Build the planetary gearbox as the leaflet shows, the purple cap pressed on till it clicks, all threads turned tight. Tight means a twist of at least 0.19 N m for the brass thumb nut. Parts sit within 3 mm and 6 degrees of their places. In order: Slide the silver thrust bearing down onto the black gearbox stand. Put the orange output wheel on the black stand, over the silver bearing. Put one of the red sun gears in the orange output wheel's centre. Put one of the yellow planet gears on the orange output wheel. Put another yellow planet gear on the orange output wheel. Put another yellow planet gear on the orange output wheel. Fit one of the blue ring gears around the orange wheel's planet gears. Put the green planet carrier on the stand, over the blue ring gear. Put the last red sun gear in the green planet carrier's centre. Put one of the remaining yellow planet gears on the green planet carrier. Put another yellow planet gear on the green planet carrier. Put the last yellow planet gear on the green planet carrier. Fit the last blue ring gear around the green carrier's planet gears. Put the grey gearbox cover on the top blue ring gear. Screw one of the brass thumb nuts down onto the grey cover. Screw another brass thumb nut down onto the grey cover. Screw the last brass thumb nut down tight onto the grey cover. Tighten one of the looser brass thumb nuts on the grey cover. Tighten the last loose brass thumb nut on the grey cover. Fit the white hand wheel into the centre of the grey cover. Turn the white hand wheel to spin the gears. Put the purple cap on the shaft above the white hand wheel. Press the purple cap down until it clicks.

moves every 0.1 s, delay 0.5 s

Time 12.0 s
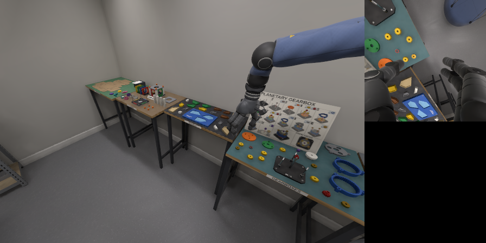C534 R582608388499600500407499464089t500438677i515549677m485549677e656488315

R528534511501496500500t500511485i500495500m500495500
R526531511501496500500t500510490i500495500m500495500
R522528508501497499500t500508495i500496500m500496500
R517525506501498499500t500507499
R509521503501498500500t500506500
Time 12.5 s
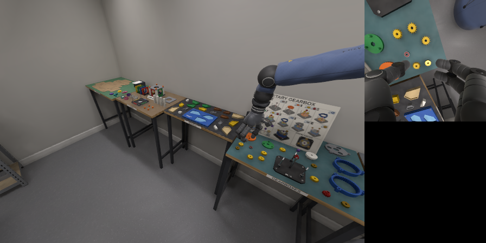C534 R599629395500600500410500456054t500454674i515530660m485530660e662500317

R503516500t500506500
R500508499t500503499i500499499m500499499
Rt500505498i500496498m500496498
R499498499t500501500i500499500m500499500
Rt500504499i500497499m500497499
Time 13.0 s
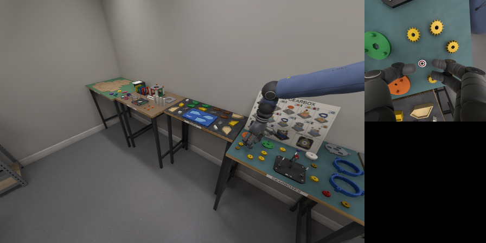C534 R613647401500600500413500450030t500470658i515522660m485522660e664509320

Rt500500501i500502501m500502501
hold
R499498499
R498497498
hold
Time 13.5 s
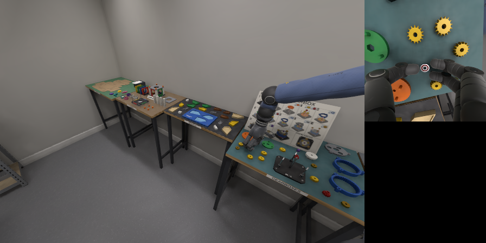C534 R614652402500600500414500449019t500477657i515519659m485519659e665511321

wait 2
R500501502
R500504504
R500506502
R500506500
R499503499
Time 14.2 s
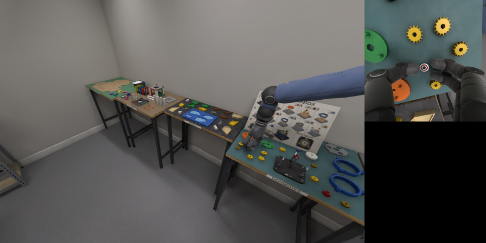C534 R613652401500600500414500449022t500477658i515521660m485521660e665511321

hold
Rt500500501
hold
Rt500504501i500497501m500497501
R499499499t500505501i500496501m500496501
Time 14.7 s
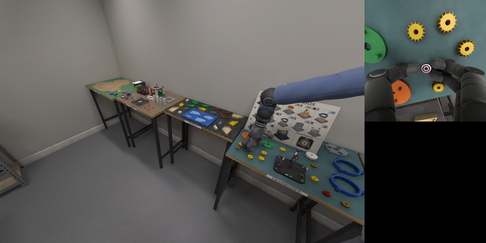C534 R614655403500600500414500449022t500477658i515521660m485521660e664512323

R499497499i500495500m500495500
Rt500504500i500495500m500495500
Rt500503500i500495500m500495500
Rt500499500i500499500m500495500
Rt500500499i500499499m500499499
Rt500502498i500499498
Rt500502499i500499499
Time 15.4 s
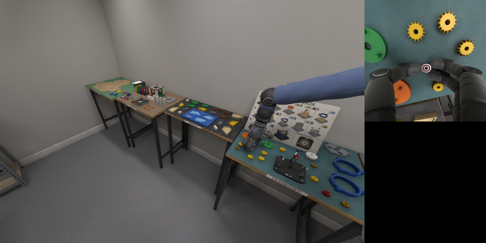C534 R614654403500600500414500449014t500481659i515518660m485518660e664511323

Rt500502499i500498499m500499499
hold
R499496499
R500492498
R501483498
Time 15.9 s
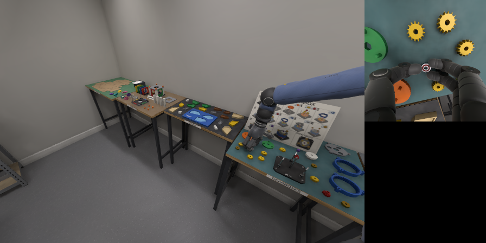C534 R613654403500600500414500449011t500482659i515515660m485515660e664511323

R503475495
R511473484e515499478
R520475474500501500500m500498499e524506467
R525477470t500502499e526509463
R525479471499501499500e525512464
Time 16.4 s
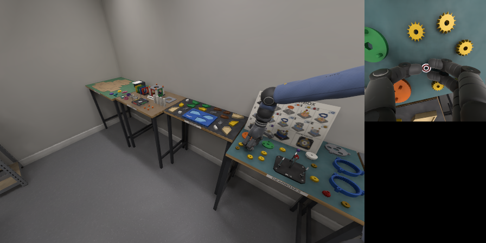C534 R614653403500600500414500449010t500482658i515515660m485515660e664511322

R523481473499501499500e522514467
R520483475e521521470
R518484477e520526473
R518486478
R515488481499501499500
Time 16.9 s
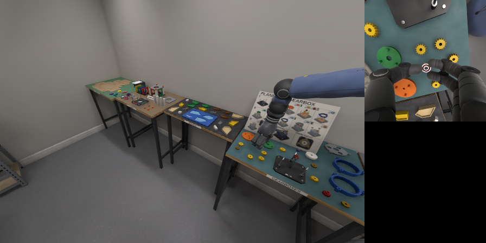C534 R622640393499600501413500450010t500482658i515515660m485515660e674511307

R512491485
R510493487
R510494487e506508487
R510494486e503499487
R510492486e502492485
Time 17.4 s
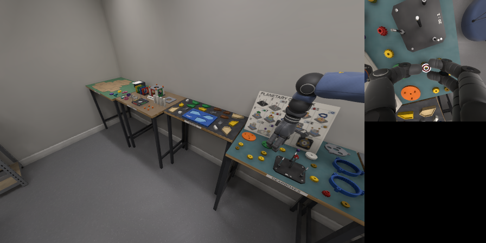C534 R633632381499600501413500451010t500482658i515515660m485515660e687524288

R510494486e501489485
R511496485e500483483
R512497484500501500500e498477481
R512498485e496473482
R510502487e494473487
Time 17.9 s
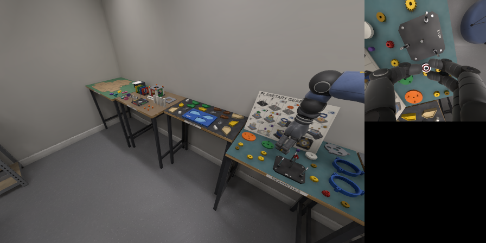C534 R639629373500600500413500451010t500482658i515515660m485515660e691530280

R508505490e494477492
R504503494e496488497
hold
hold
hold
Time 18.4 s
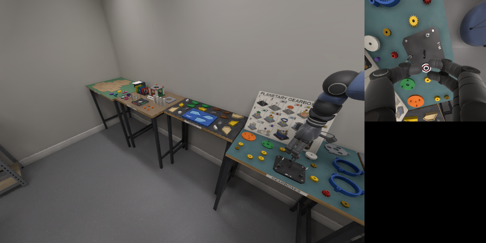C534 R646627366500600500412500452010t500482658i515515660m485515660e690518270

R499502499497500502500e499500507
R500505500495500503500e497498513
R500505501e496495511
R499503500499500501500e496492505
R499501498e498496502
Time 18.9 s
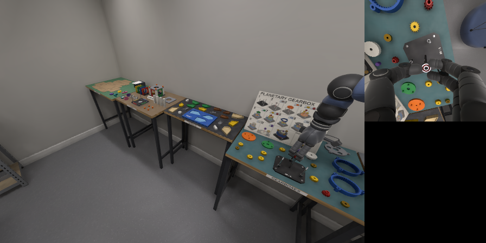C534 R649629364500600500412500452010t500482658i515515660m485515660e688512267

R499500498e500502501
R499500499e501503501
hold
hold
hold
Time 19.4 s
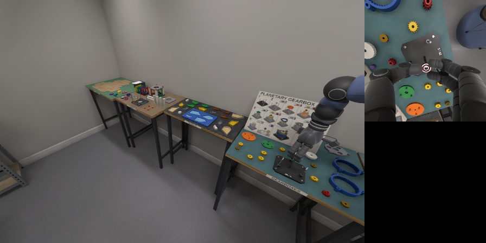C534 R649632364497600495412495452010t500482658i515515660m485515660e686509271

Rt500501500
Ri500499500m500499500
Rt500499500i500501500m500501500
Rt500498500i500502500m500502500
Rt500496500i500504500m500504500
Rt500496500i500504500m500504500
Rt500498500m500504500
Rt500499500i500502500
R499497499
R499495499
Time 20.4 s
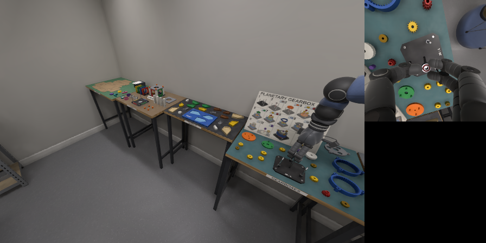C534 R649633364497600495412495452011t500482658i515516660m485516660e686508272

R500493499
R500491499503500498500
R500490499505500497500
R499492499504500498500
hold
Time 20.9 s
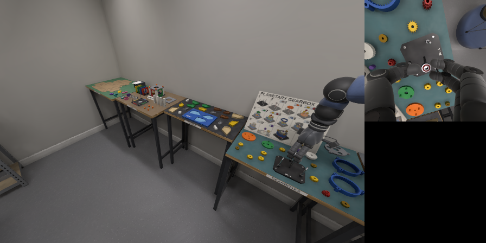C534 R649633364497600495412495452019t500478658i515520660m485520660e686508272

hold
hold
Rt500505500i500496500m500496500
Ri500495500m500495500
Rt500505500
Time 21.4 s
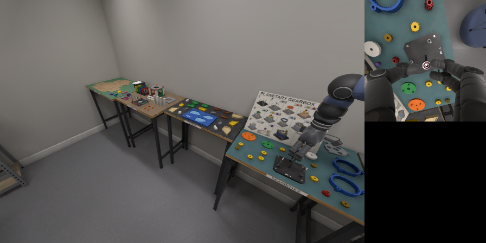C534 R649629364499600500412500452020t500478658i515520660m485521660e686506268

Rt500503500i500495500m500495500
Rt500503500m500496500
Rt500500499i500499500m500499500
Rt500506496i500494497m500494497
Rt500501499i500498499m500498499
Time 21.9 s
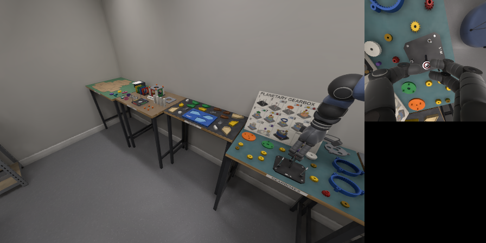C534 R649629364499600500412500452014t500481658i515518660m485518660e686506268

Rt500505498i500495498m500495498
Rt500498503i500502502m500502502
R500499499
R500503499
R499507499500500499500t500499501
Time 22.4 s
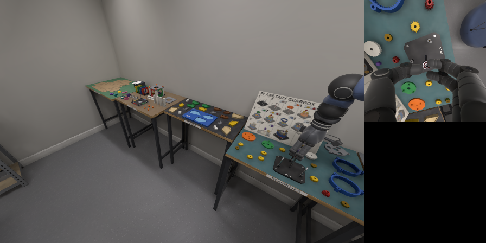C534 R649629364499600500412500452005t500485657i515513659m485513659e686506268

R499510499
R499512499
R499517499
R499522499
R500525499i500502502m500502502
R499525498t500499502i500503502
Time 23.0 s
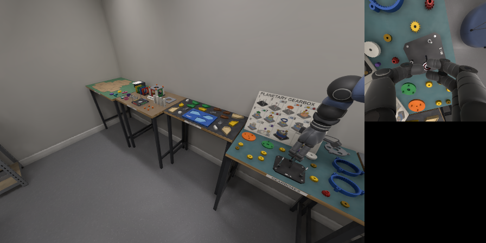C534 R649631364500600500412500452004t500486658i515512660m485512660e686507269

R499524498t500498503i500504503m500503503
R499523498
R499523498i500504504m500504504
R499522498t500497504i500505504
R499520498
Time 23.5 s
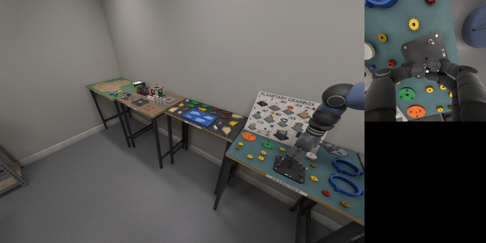C534 R650639365500600500412500452001t500487657i515510658m485511658e688512272

R499518498t500496504i500505504m500505504
R499515498i500506504
R499511498i500506505
R499512498t500495505m500505505
Rt500494505m500506505
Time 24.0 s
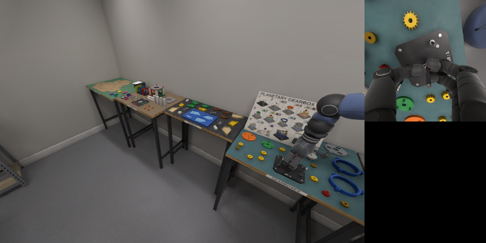C534 R649649364500600500412500452001t500488657i515511659m485511659e690519274

Ri500507506
Rt500494506m500506506
Rt500488506i500513506m500512506
Rt500486506i500514506m500514506
Rt500485506i500516506m500515506
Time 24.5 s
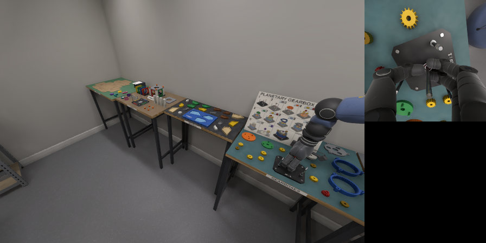C534 R650652365500600500412500452001t500488657i515511659m485511659e691521275

Rt500492503i500516507m500515507
R497508497t500500499i500516508m500516508
R497500497i500516509
R497488497t500503498i500516509m500516509
R497475497t500503498
R498462498i500495498m500496499
R499456499t500502499i500489495m500490495
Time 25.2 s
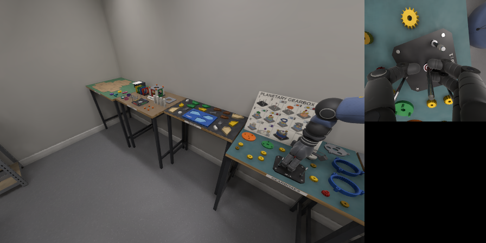C534 R650652365500600500412500452015t500477661i515514657m485514657e690521275

R499459499i500489495m500489495
R499467499i500494497
R499474500
R500485499m500499499
R500495499
